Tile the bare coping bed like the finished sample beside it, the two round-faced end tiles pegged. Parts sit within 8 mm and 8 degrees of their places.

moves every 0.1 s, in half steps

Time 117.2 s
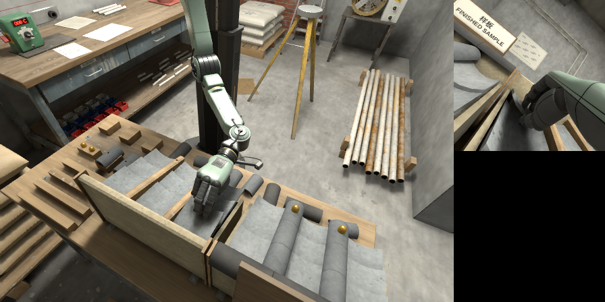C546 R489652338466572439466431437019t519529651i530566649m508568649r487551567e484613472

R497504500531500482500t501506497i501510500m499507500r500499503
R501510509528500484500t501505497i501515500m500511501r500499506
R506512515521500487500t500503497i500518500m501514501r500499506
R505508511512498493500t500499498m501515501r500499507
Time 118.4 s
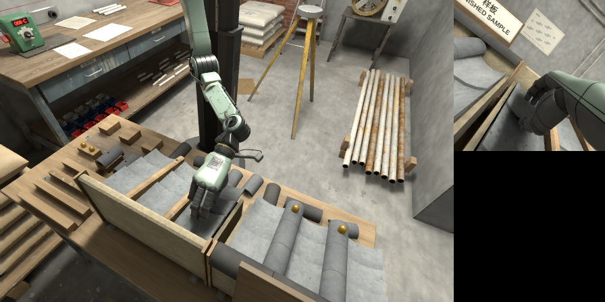C546 R490653339476587456459450423044t519525648i531588649m508588650r487549580e482612470

R499468523503494500500t500489500i500511500m500511500
R494454536506488501500t500489500i500510500m500510500
R480456547506482501500
R462466553507478502500t500497500m500503500
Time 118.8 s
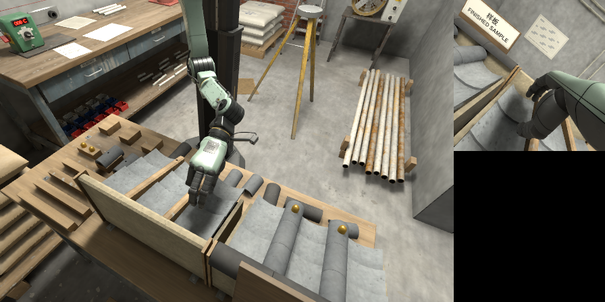C546 R487645348480588457468453418067t519513648i531599649m508599650r487549580e479618479

R448476558510476503500
R433484561511474502500
R421492565511470502500
R416498564511468502500
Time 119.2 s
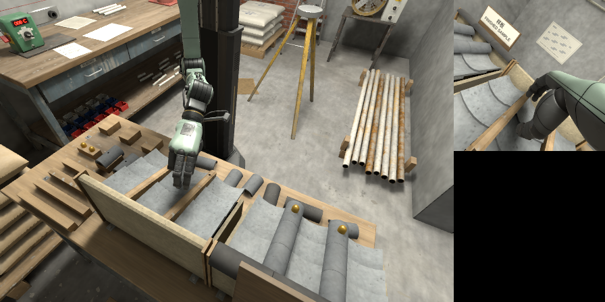C546 R472641362487591461488459409067t519513648i531599649m508599650r487549580e468625493

R414502562511470502500
R412508559512470503500
R414510558512470503500
R412512559512468503500
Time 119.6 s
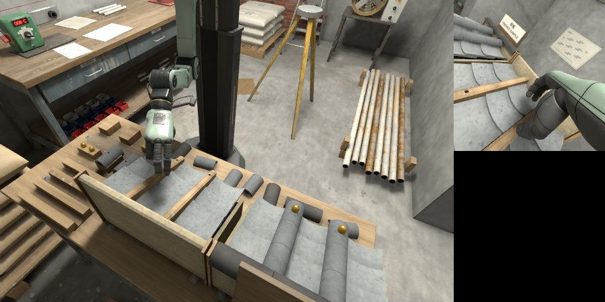C546 R456643374493594465508466406067t519513648i531599649m508599650r487549580e461628502

R409514559512466503500
R408518557512466503500
R408518557512468503500
R408522557515468504500
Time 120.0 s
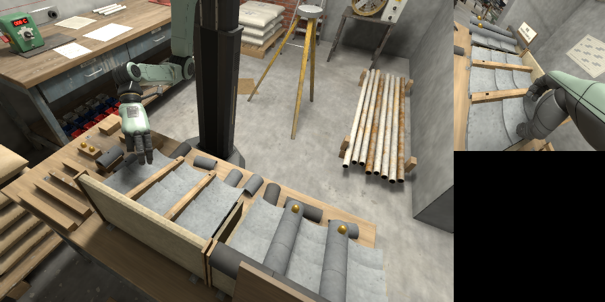C546 R434646389499596473536475410067t519513648i531599649m508599650r487549580e454628504

R410526556516466505500
R408528554516466505500
R408532554515466504500
R411540555515466504500
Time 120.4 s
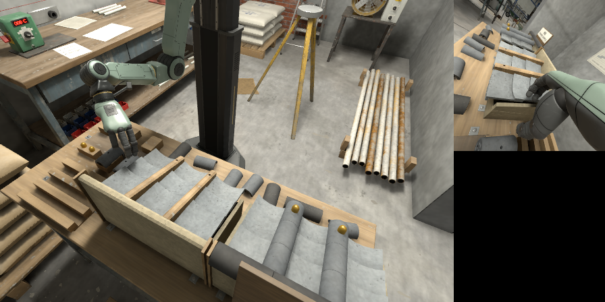C546 R414653401502598482559484421068t519513648i531599649m508599650r487549580e443625499

R415546552516466505500
R418550550516466505500
R419556549516466505500
R423558547516466505500
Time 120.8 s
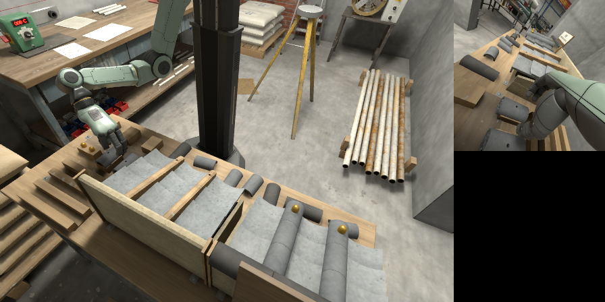C546 R396664413502600492578494438068t519513648i531599649m508599650r487549580e431620493

R429558545515468504500
R444546536512476503500
R463532527508484504500
R481516514505490504500
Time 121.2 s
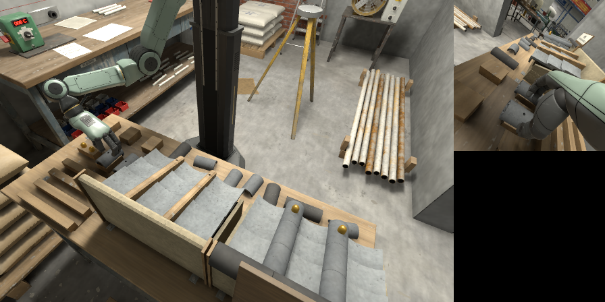C546 R385674420501600499588499452068t519513648i531599649m508599650r487549580e420613488

hold
R500500500
hold
Rt500503500i500498500m500499500
R502510499t500506500i500495500m500496500
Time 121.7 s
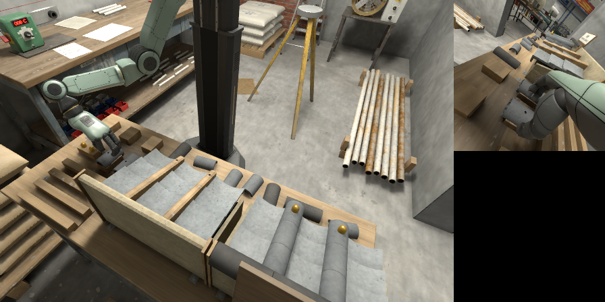C546 R385674421500600500588500453067t519513648i531599649m508599650r487549580e420613487

R502522499t500506500i500495500m500495500
R500530500t500505500i500495500m500495500
R500534500t500504500i500496500m500495500
R500530500t500503500i500496500m500495500
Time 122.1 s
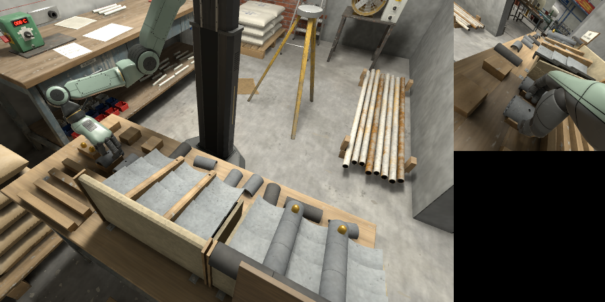C546 R385680420500600500588500453054t519520648i531592649m508593650r487549580e419612487

R500520500t500503500i500496500m500495500
R500510500498500501500t500503500i500496500m500495500
Rt500504500i500501500m500501500
Ri500499500m500498499
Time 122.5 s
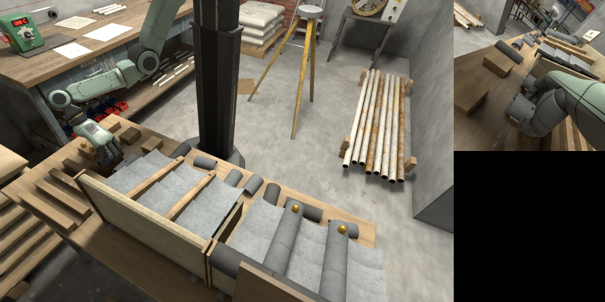C546 R385683420500600500588500453048t520522649i531590650m508589650r487549580e419612487

Rt501511499i499495500m500495499r500500497
Rt501518497i499491499m500491498
Rm500491498r500500496
Rt501519496i499490498m499489497r500500497
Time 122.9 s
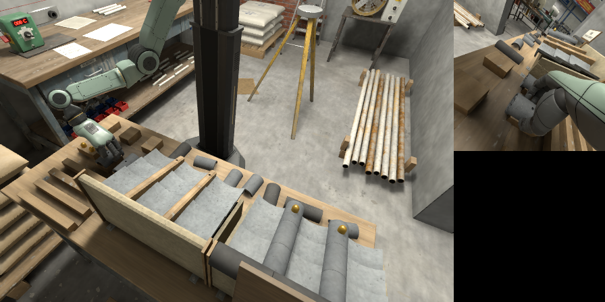C546 R385683420500600500588500453046t520524649i531589650m508589649r487549576e419612487

R500496500r500500497
R500488500r500500497
R506466498498500501500m500490498r500501497
R518444497497500502500r500501497
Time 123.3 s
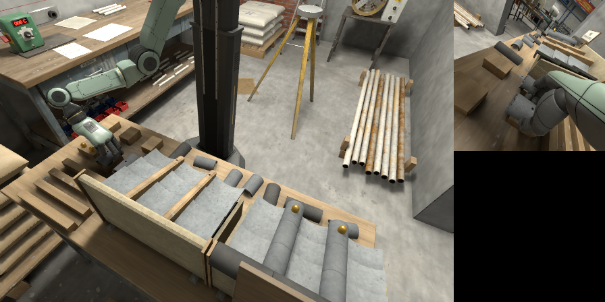C546 R386679420499600499588500453045t519524649i531589650m508588650r487549572e420613488

R539436496494500502500
R561440492492500503500r500501497
R578448488492500503500
R588454485491500504500
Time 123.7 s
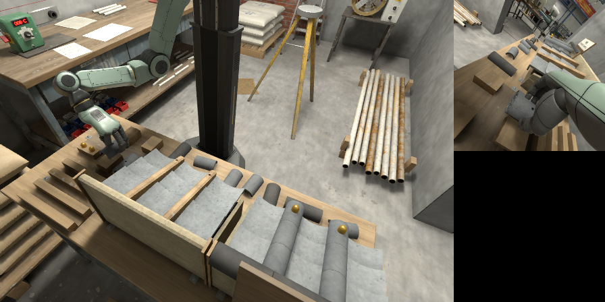C546 R398666418496600494588500453045t520524649i531589650m508588650r487551569e430619492

R595458485491500504500r500501499
R598460485491500501500
R600462484491500501500
R597464481491500504500
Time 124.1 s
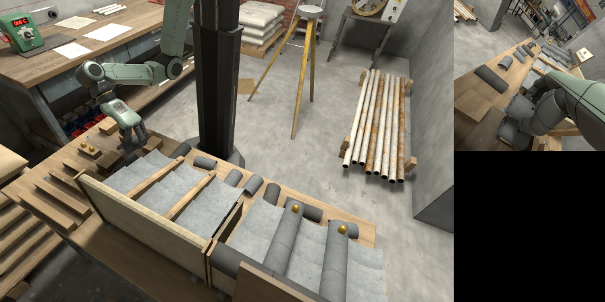C546 R419657415493599487588500452045t520524649i531589650m508588650r487552568e443625498

R597466476491500504500
R596468469491500501500
R596476462490500503500
R595488458491498504500
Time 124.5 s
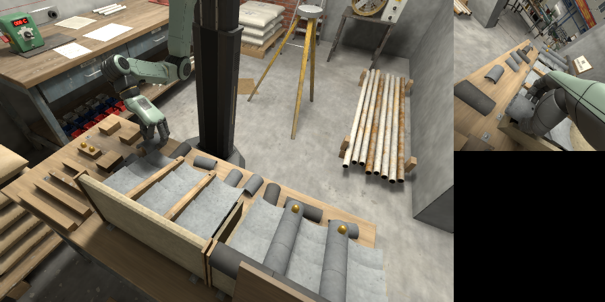C546 R440650408489597480588500452045t520524649i531589650m508588650r487552568e451627501

R590504454492498503500
R583518451491500501500
R567526456491500501500
R546524469
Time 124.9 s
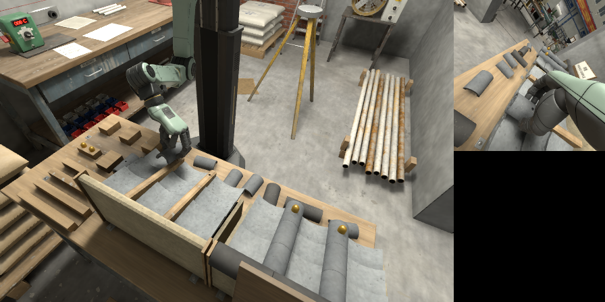C546 R459653398486596475588501452045t520524649i531589650m508588650r487552568e457627500

R524516482
R509506491
hold
hold
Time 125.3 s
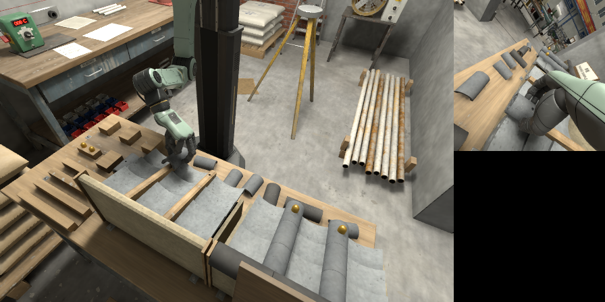C546 R462655395486596474588500453045t520524649i531589650m508588650r487552568e457627500

hold
R499506498498500504500
R498512497498500507500
R498514497
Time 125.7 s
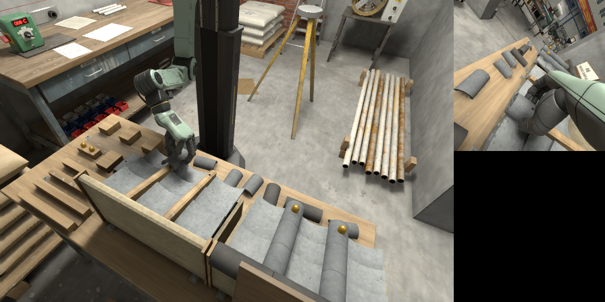C546 R462657395484595473588502453045t520524649i531589650m508588650r487552568e458627500

R498516497
R498514497
R499508498
R499504498
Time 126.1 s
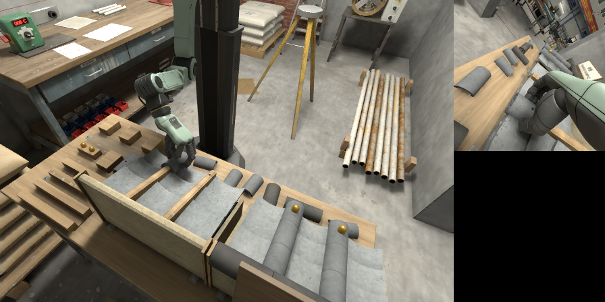C546 R461660394483595473588502453045t520524649i531589650m508588650r487552568e458627500

hold
R500498500
hold
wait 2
R500502500t500510499i500495500m500495499
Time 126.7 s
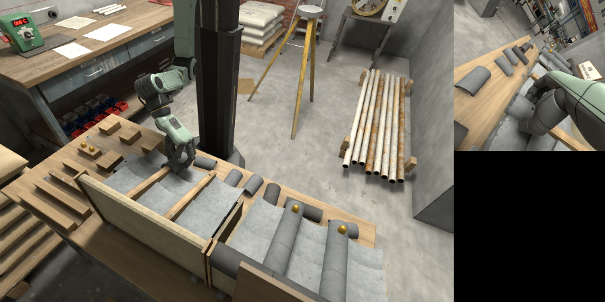C546 R461660394483595473588502453045t520524649i531589650m508588650r487552568e458627500

Rt499500500i500499500m500499500
R500502500t500499500i500501500m500501500
hold
Rt501500500i500501500m500501500
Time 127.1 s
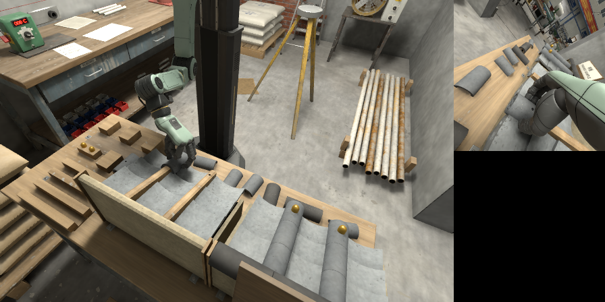C546 R461660394483595473588502453049t519522649i531590650m508590650r487552568e458627500

Ri500501500m500501500
Rt500496500i500505500m500505500
Rt500495500i500506500m500505500
Ri500503500r500499501
